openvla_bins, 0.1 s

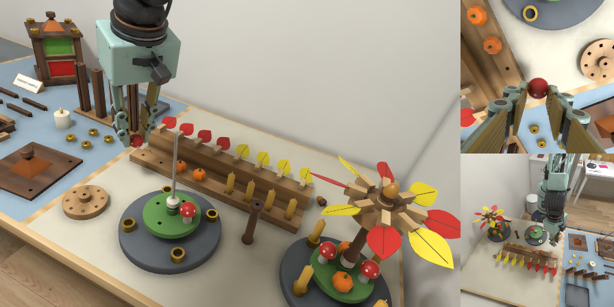R -212 -46 665, -26 66 71, -81 25 -53, 30. Camera 512, 15 -80 -58

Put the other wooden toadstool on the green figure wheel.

133 133 121 114 135 121 29
